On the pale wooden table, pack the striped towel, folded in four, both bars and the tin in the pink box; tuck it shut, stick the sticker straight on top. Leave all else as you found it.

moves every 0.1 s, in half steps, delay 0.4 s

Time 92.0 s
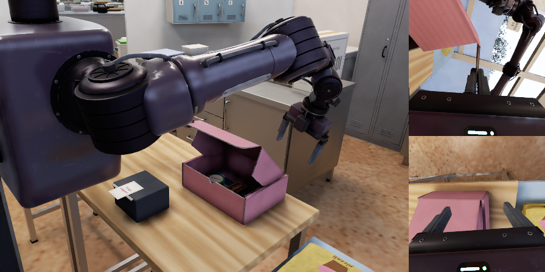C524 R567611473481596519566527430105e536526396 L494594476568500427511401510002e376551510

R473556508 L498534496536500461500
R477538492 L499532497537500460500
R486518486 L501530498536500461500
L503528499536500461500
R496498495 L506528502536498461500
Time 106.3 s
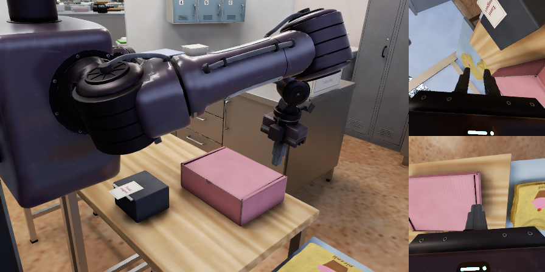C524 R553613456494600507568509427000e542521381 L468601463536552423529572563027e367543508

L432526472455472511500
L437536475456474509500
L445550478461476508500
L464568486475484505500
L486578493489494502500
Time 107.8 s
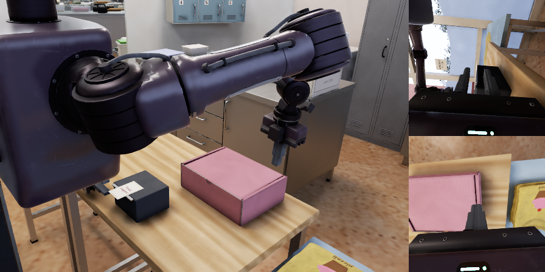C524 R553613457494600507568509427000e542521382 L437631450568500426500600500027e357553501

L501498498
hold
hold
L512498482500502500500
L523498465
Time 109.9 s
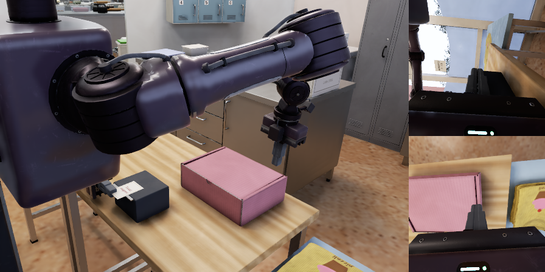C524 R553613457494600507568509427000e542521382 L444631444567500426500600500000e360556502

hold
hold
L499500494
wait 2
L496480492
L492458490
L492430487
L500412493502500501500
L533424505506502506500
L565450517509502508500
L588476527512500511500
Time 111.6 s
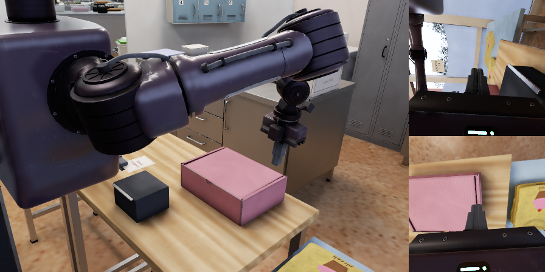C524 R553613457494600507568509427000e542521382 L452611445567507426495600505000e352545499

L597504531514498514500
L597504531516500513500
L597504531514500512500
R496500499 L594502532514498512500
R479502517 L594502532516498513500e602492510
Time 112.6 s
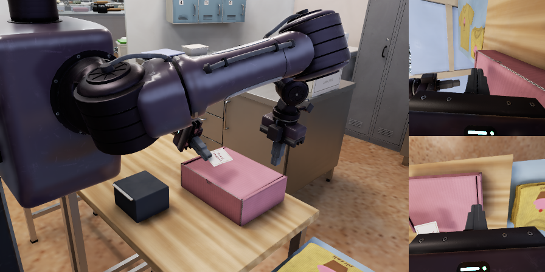C524 R551614459494600507568509427000e541521384 L510614465560544433470590532000e396551514

R460526531 L497516498
R486538503
R500526493
L501498496
hold
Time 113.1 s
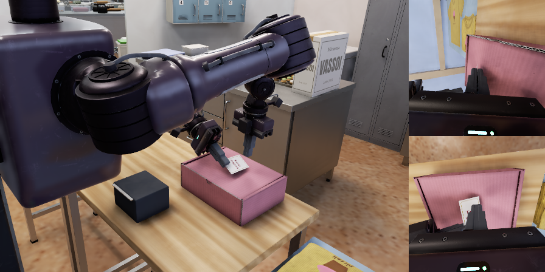C524 R534617477494600506567508426000e533525400 L520622469557550435466586537000e409553513

hold
hold
hold
hold
hold
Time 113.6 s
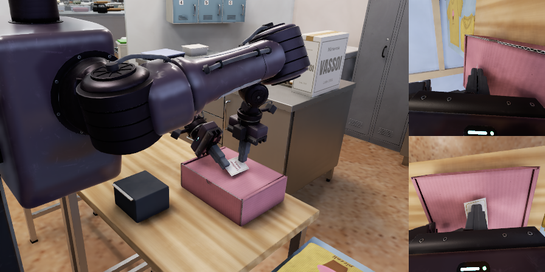C524 R532622477494600506567509426000e533528401 L520623468557551436466586537000e409553512

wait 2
R498510496
R498524496
R498526496
R499522497
R499516497
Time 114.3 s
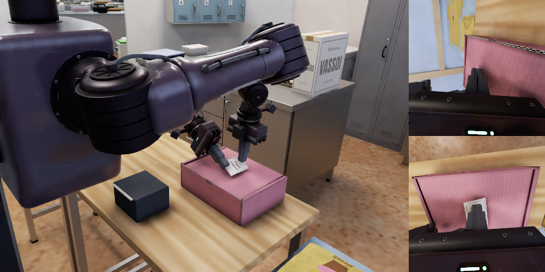C524 R532622477495600507567509426000e533528401 L520623468557550436466586537000e409553512

R499512497
hold
R501508496
hold
hold
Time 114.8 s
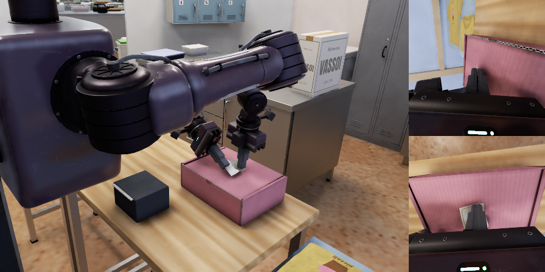C524 R532628477494600507567509426000e533532402 L520623469558551436466586537000e409553512

L499498497500500500500
hold
L499498497
hold
L499498497500500500500
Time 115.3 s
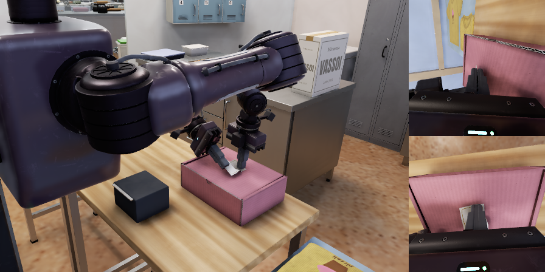C524 R532628477494600507567509427000e533532402 L520623469558551436466586537000e409553512

hold
hold
hold
L499498497500500500510
R501506496497502501500
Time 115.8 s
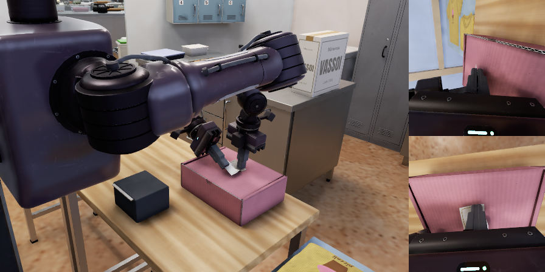C524 R532628477494600507567509426000e533532402 L520623469558551436465586537000e409553512

L498498499
L487496508501502498500
L476492522501502498510
L463488538
R499502494 L454480547500500500507
R499492494 L449470555
R494484494 L445464557500500500508e453470505
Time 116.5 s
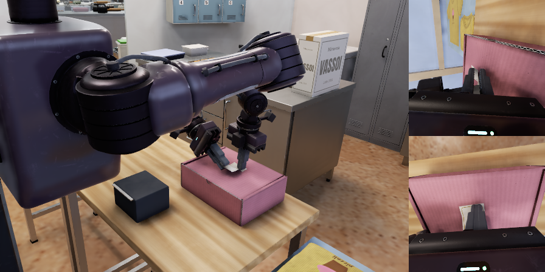C524 R532629478494600506567509426000e532532403 L519623470558550436466586537010e408553513

R479484488 L444462559
R463494480 L444460559500502500506
R472508484 L445462557
R490518493 L449466555499500502505
R499514497 L458472544
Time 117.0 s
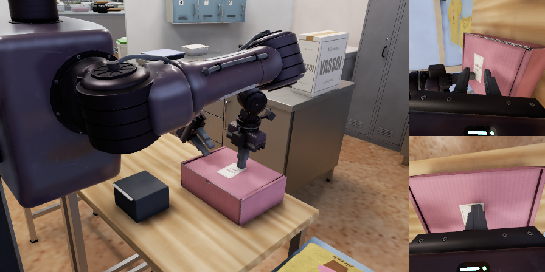C524 R532627477494600506567508426000e532531403 L506617484558550436466586537029e395547514

R499502497 L468478534
R499492497 L483486518
R498482496
R487484484
R475494473
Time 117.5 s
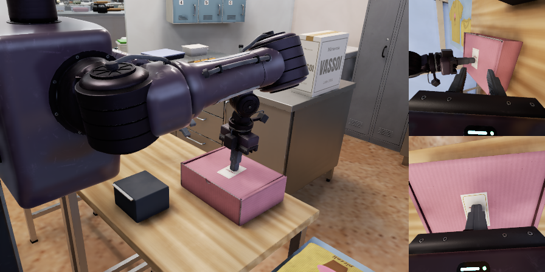C524 R526629475494600506566508426000e534532401 L493608498558550436466587537040e383542513

R481508478
R492518490
R499514497
R501502498
R501490498 L499500497
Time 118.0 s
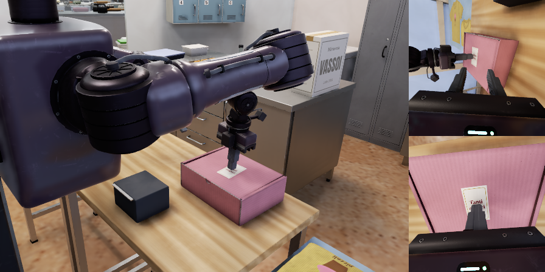C524 R523627473494600506567508426000e535531399 L490606502557550435466586537040e381541513

R498482496
R487484484
R476494474
R482508481
R492518490
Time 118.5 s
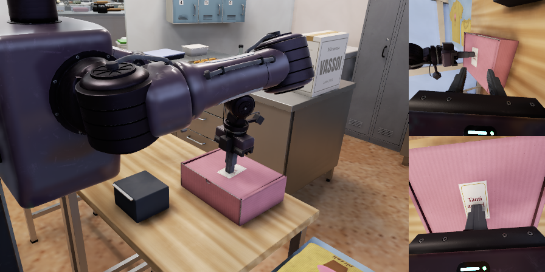C524 R523628472494600506567508426000e535531399 L490606502558550435466587537040e382541513

R498514496
hold
hold
R501472498
R504444493500500500509
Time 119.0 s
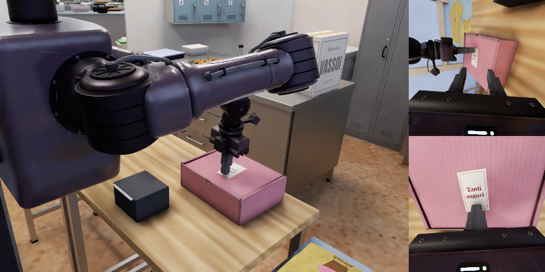C524 R519628468494600506567508426000e537532396 L490606502558550435466586537040e381541513

R516434470
R529438442502500501520e523462443
R542446422e528466425
R550456411500500500532e527476417
R551462409e522482413
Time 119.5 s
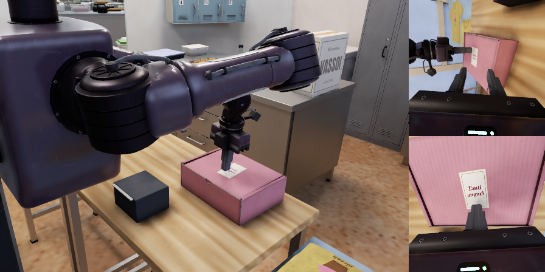C524 R520623468494600506566508426000e537529395 L490606502557550435466587537040e382541513

R550464411499500502540e514480413
R547464411499500502540e503468416
R546464413498500499538e498470417
R540468426e497486433
R531476443e497496450
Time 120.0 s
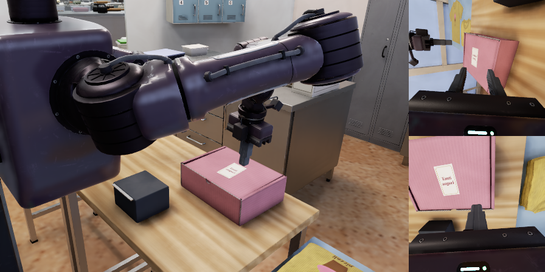C524 R531609448494600506566509426000e545520372 L490606502557550435466586537040e382541513

R517488468
hold
hold
R498500499500500500500
hold
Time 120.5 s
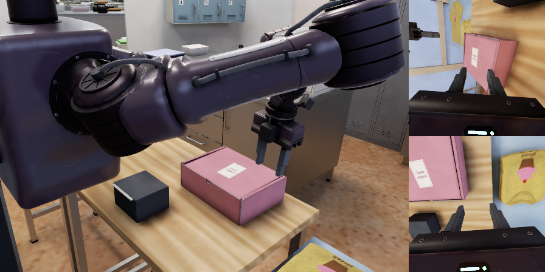C524 R543601427494600506566509426050e545515351 L490606502558550435466586537040e382541513

hold
R499498497
hold
hold
hold
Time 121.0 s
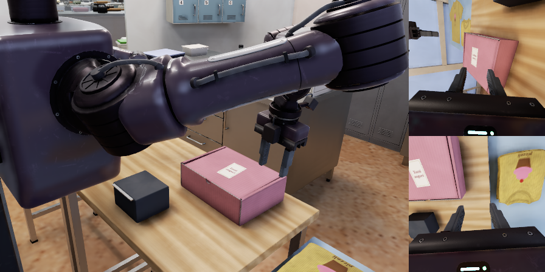C524 R544601427494600506566508426050e545515349 L490606502557550435466586537040e382541513

hold
hold
hold
hold
hold
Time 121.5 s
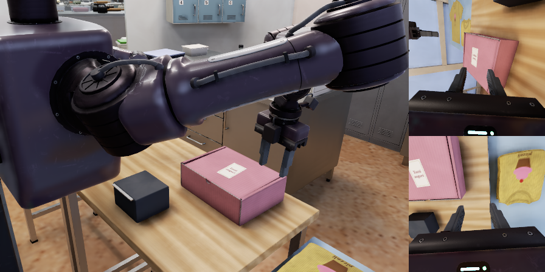C524 R544600426494600506566508426050e545515350 L490606502558550435466586537040e382541513

hold
hold
hold
hold
hold
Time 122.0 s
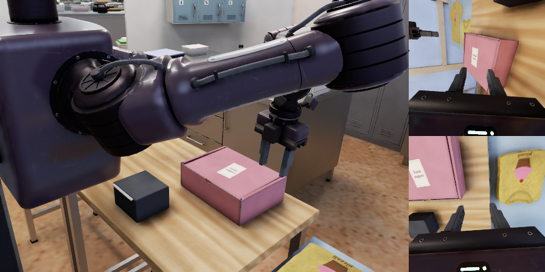C524 R544600426494600506566508426050e545515350 L490606502557550435466586537040e382541513

done
